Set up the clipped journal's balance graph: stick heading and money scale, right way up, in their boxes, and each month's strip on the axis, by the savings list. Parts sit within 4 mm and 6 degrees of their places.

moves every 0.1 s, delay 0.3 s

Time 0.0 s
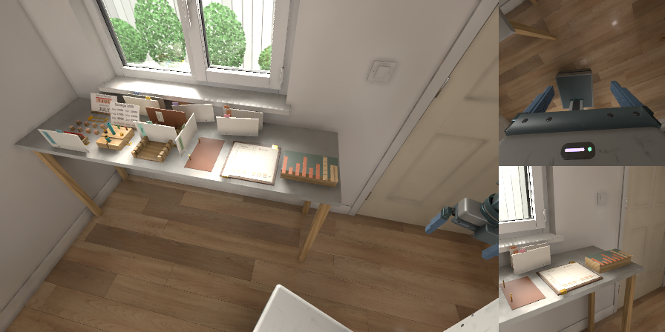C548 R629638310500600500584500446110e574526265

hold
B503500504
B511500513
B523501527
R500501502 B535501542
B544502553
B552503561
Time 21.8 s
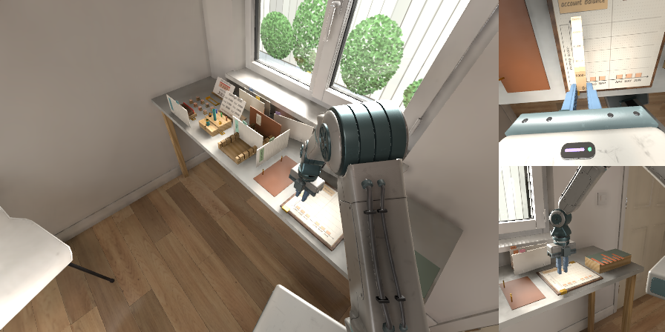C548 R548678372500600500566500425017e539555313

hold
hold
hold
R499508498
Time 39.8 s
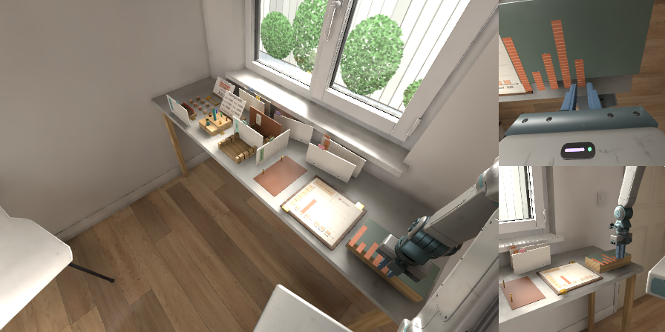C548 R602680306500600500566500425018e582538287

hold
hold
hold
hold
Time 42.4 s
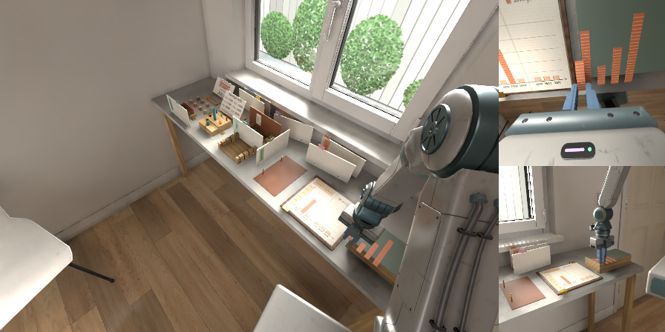C548 R580678332499600498566499425014e563540297

R467508537
R468509536499500501500
R470509534499500502500
R474509530
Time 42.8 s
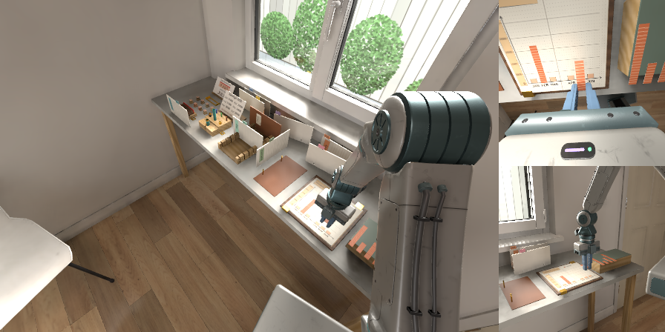C548 R567681346499600498566499425014e554546306

R478509525
R481509521
R485508518
R491505511
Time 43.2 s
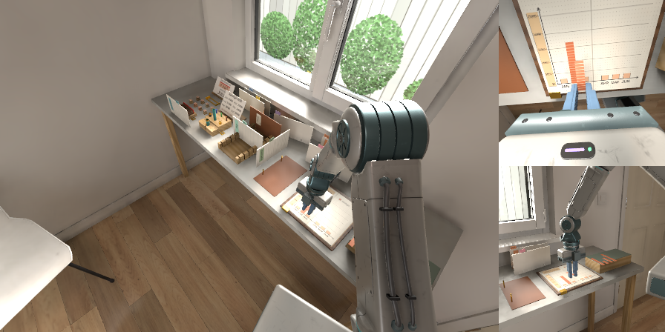C548 R553685362497600497566499425014e546554313

hold
hold
hold
hold
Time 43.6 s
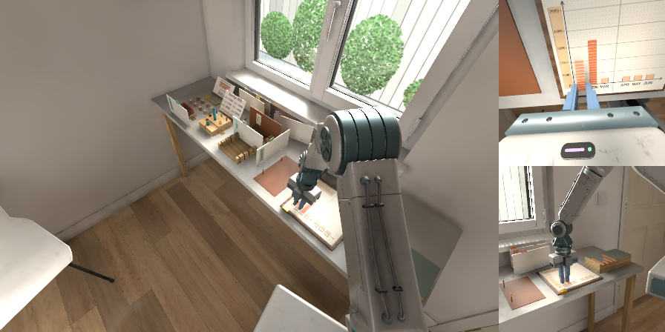C548 R548688368497600497566500425014e542560317

R501504499
R501508499499499501500
R501508500
R501506500500500500500
R500503500
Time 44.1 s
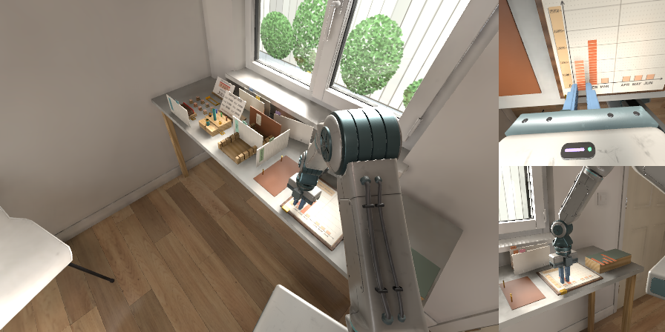C548 R548689368497600497566500425014e542560318

R500501500
hold
hold
hold
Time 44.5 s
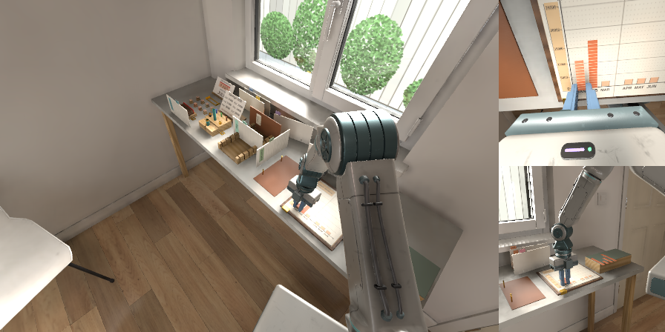C548 R548691368496600496567500426014e543562319

R500500500500500500504
hold
hold
hold
R500498500501500499500
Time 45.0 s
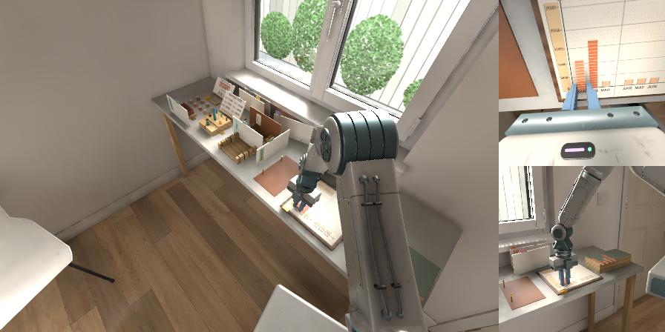C548 R548691368496600496567500426018e543562319

R501495500503500497500
R507495501502500496500
R517497504500500496500
R520501506498500497500
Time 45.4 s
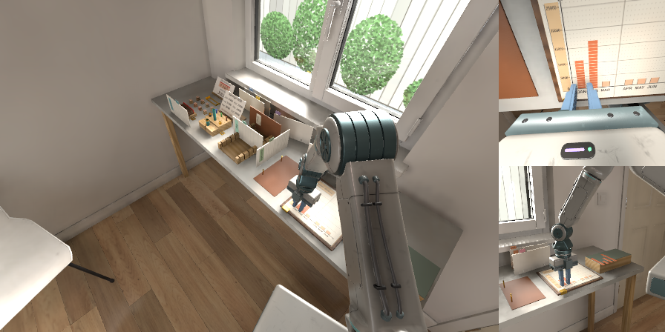C548 R548691368497600497567500426018e542562319

R512504503
R504506501
R501507500
R501506500
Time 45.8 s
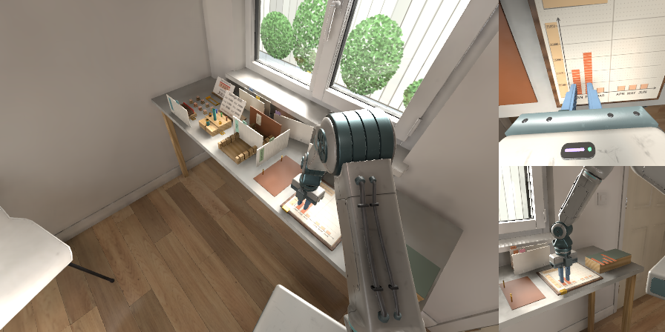C548 R553690370502600497567497426018e542562319

hold
hold
hold
R500499500
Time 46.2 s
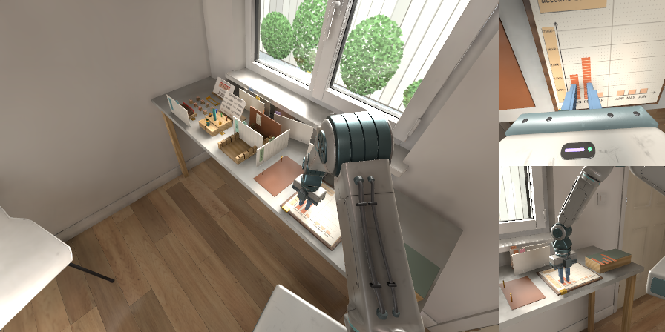C548 R555692370502600497567496426018e542563320

R501493498
R506484492
R512478483
R519477475
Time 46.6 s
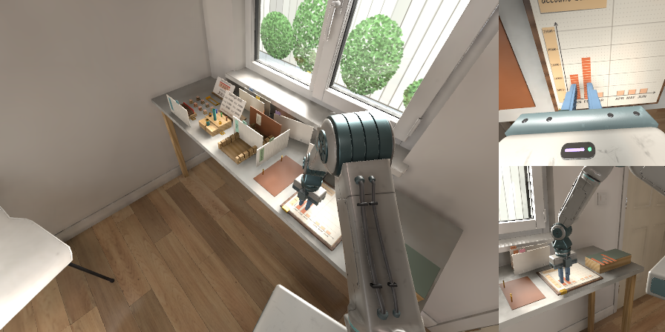C548 R555692370502600497567497426018e542563320

R524480468
R527485463501500501500
R528490462
R529493461
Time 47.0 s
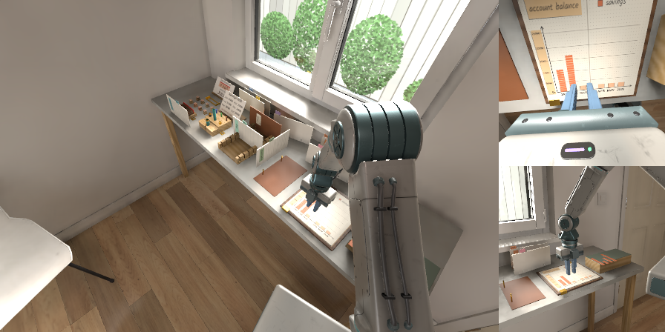C548 R561682362502600497567496426018e545555314

R529494461
R528493461
R528493461500501501500
R529494462
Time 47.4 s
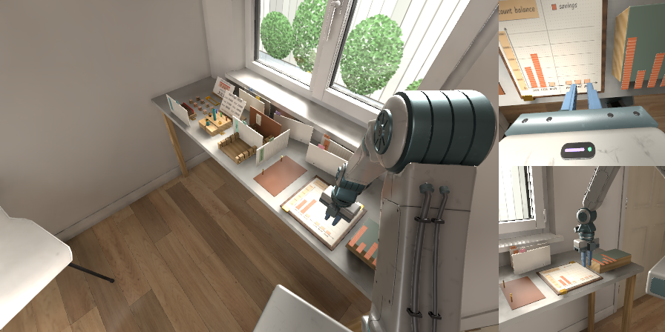C548 R573678345501600498567498426018e554545305

R529494461501500500500
R528493461
R527494463500500500500
R523501469
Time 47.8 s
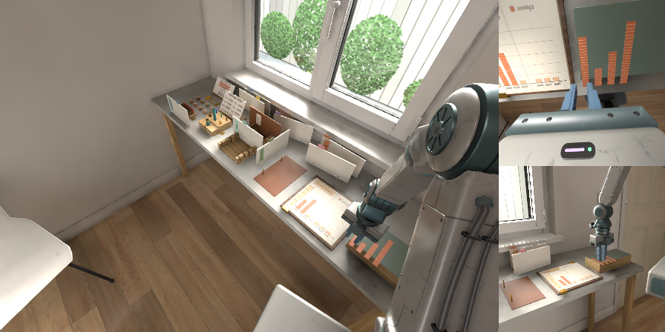C548 R585675328500600499566499425018e563539296

R517508477
R509512488500500500500
R503514496
R500510500
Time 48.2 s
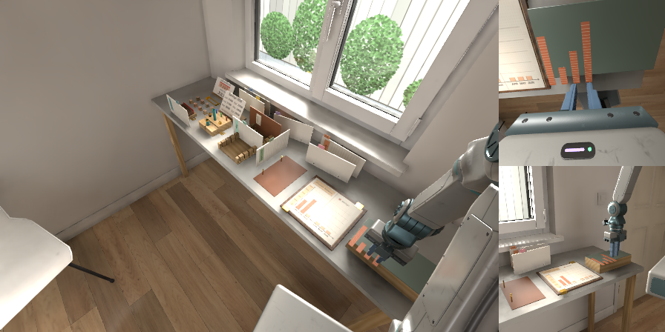C548 R595674315500600500566500425018e572535287

hold
R500500500
hold
hold
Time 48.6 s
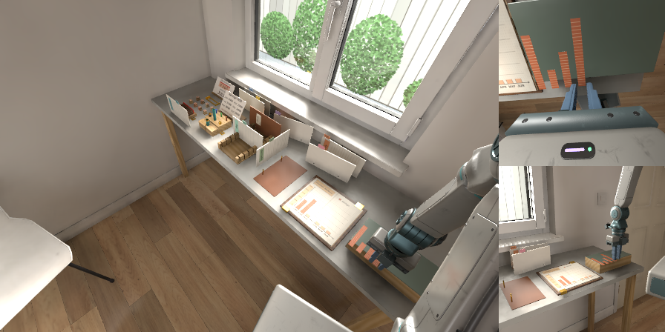C548 R597679311500600500566500425018e577538289

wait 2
R501502500
R501504499
R501506499
R500506500
R500507501
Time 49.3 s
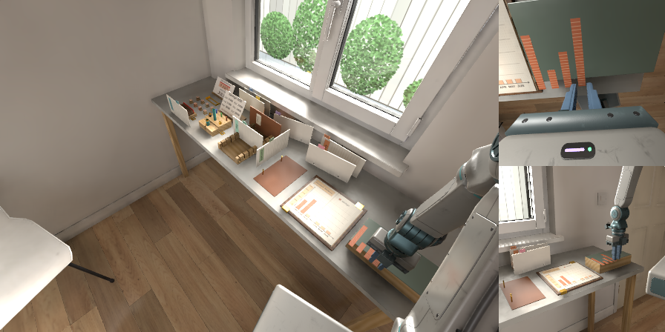C548 R597679311500600500566500425018e577538289

R500509500
R500506500
hold
hold
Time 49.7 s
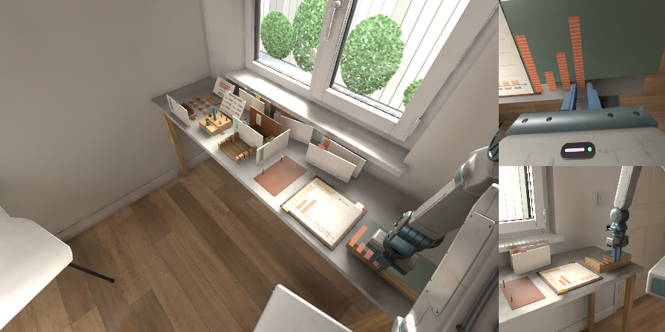C548 R597682311500600500566500425018e579540291

R500500500500500501494
hold
R500500499500500500500
hold
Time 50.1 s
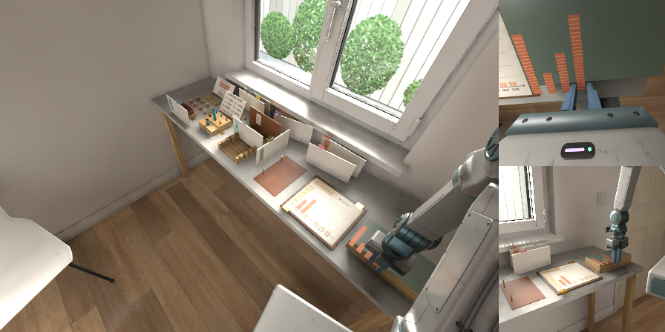C548 R597684311500600500567500425018e580541292

hold
R500497499
R500495499500500500497
R500496499
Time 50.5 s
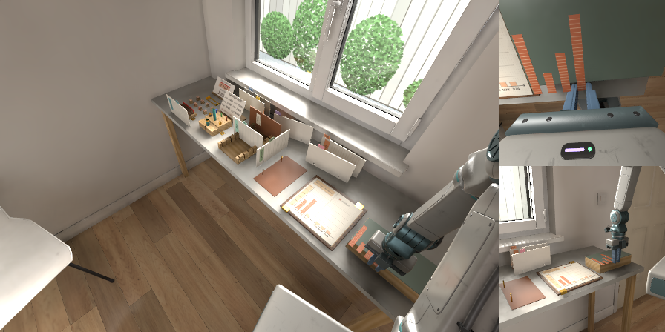C548 R597684311500600500567500425014e581541292

R500498499
hold
R500498500
hold
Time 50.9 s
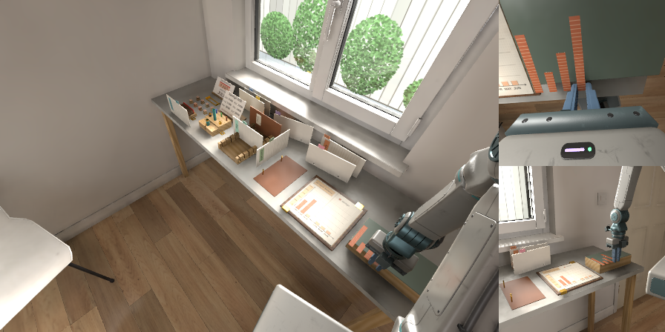C548 R597682311500600500567500426014e580540291

hold
hold
R501498500
R501494501
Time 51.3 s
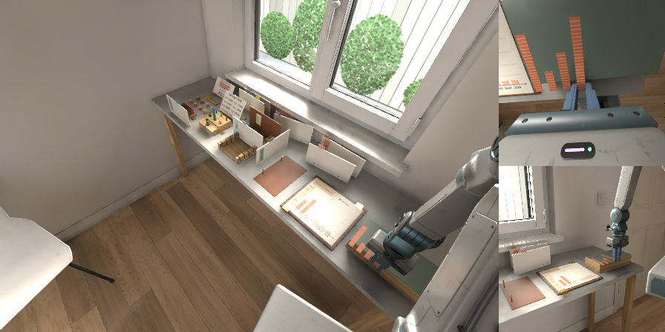C548 R597682311500600500567500425014e579539290

R502488502
R505479504
R507470506
R509464507
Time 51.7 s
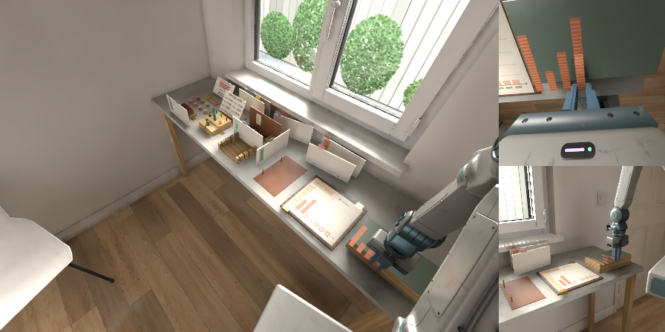C548 R597681311500600500567500425014e579539289

R508463509
R505468518
R499475528
R492486539
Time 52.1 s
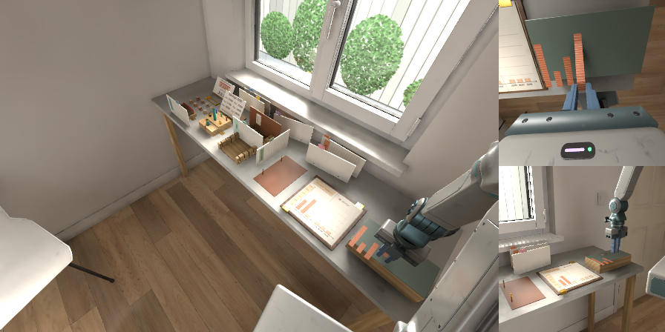C548 R600669314500600500567500425014e573533282

R485496546
R480504549
R477508547
R474515539
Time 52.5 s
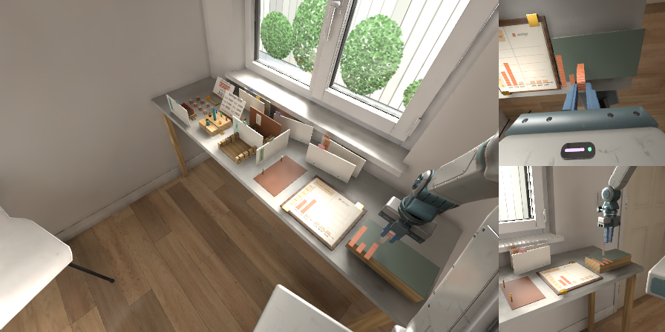C548 R600658325500600500567500425014e568530281

R472520530e488517528
R476521524
R484517520
R493510511
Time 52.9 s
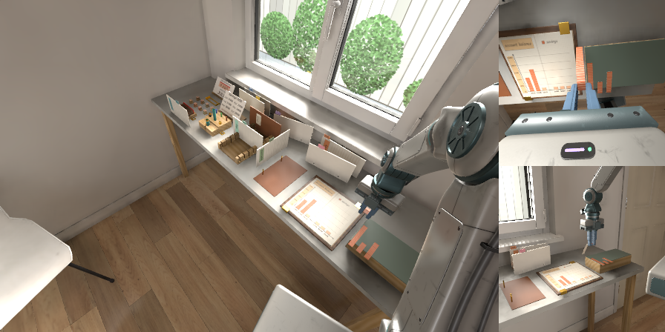C548 R591661345500600500567500425014e565537293

hold
hold
hold
R500500500
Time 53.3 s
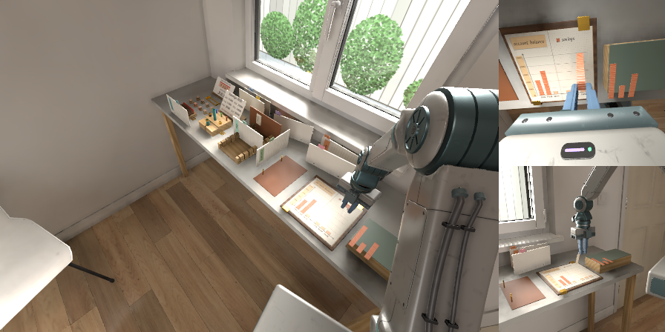C548 R583668353500600500567500425014e561542301

hold
hold
R495510495
R489519490
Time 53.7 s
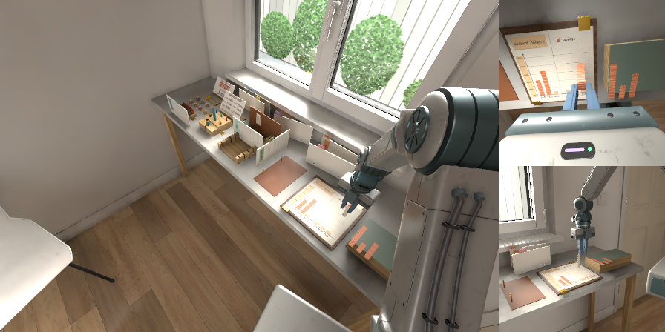C548 R583669353500600500567500425014e561542301

R484522485
R481522483
R481524483
R484527486
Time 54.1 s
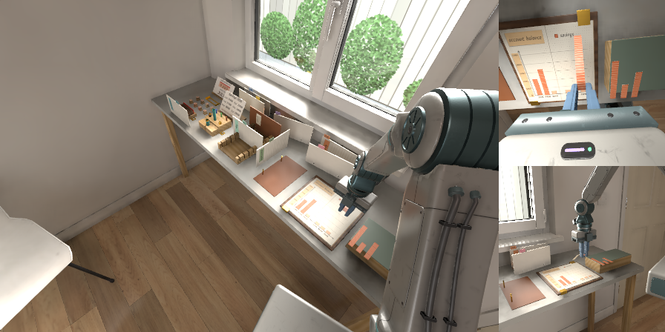C548 R581673351500600500567500425014e561543302

R489526489
R493522493
R496517496
R497512498
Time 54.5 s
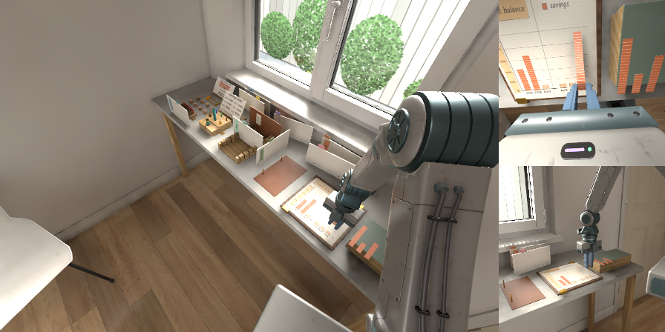C548 R574682345500600500567500425014e559547306

R499506499
hold
hold
hold
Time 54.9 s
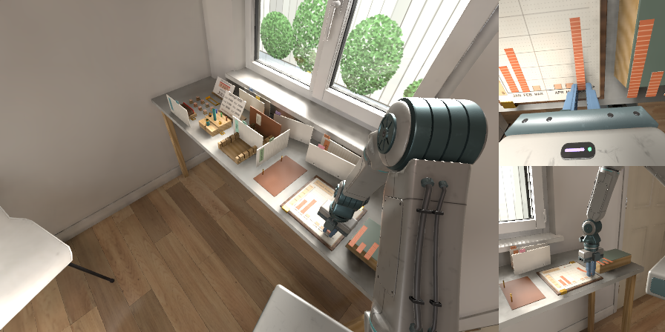C548 R571691342500600500567500425014e560551310

hold
R500500500500500500504
hold
hold
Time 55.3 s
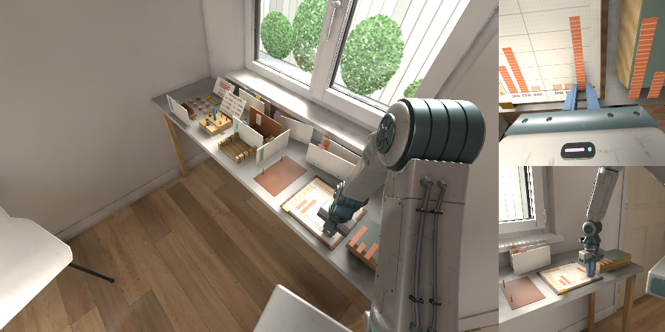C548 R571692342500600500567500426014e560551310

hold
R500498500
R501496501
R505495508500500501500
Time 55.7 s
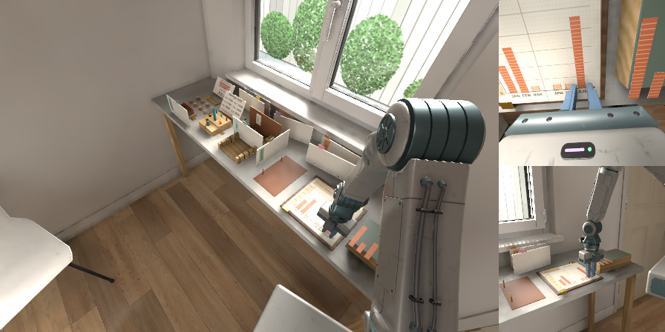C548 R571692342500600500567500426018e560551311

R513495519501500502500
R517497524
R517501523502500501500
R513504518502500501500
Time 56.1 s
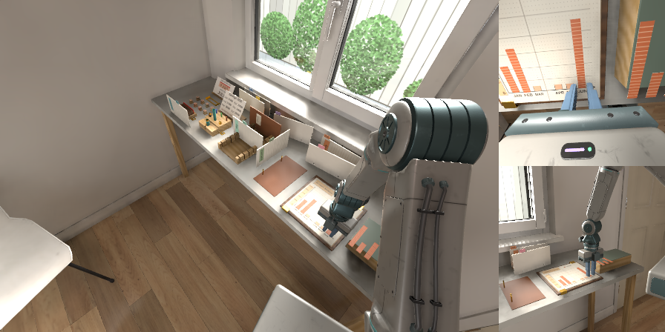C548 R572690343499600500567501426018e560551310

R507505509
R503505503
R500506501
R500506500
